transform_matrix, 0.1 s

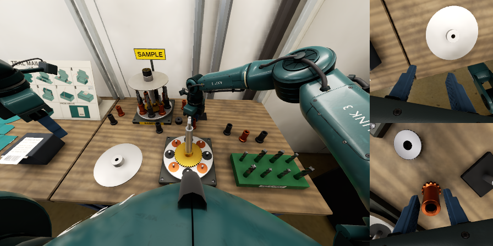R 548 -21 42, 0 0 -100, 83 -55 -1, 40. L 319 370 232, 0 0 -100, -50 -87 0, 50. Base. Camera 110 3 488, 69 3 -72, 4 -100 0
right matrix: 0.552 0.834 -0.005 0.548 0.834 -0.552 0.003 -0.021 0.000 -0.006 -1.000 0.042; gripper: 0.040
left matrix: 0.867 -0.498 0.002 0.319 -0.498 -0.867 -0.003 0.370 0.004 0.002 -1.000 0.232; gripper: 0.050
base: 0.000 0.000 0.000

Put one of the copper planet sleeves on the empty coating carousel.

right matrix: 0.552 0.834 -0.004 0.548 0.834 -0.552 0.003 -0.021 0.000 -0.005 -1.000 0.042; gripper: 0.000
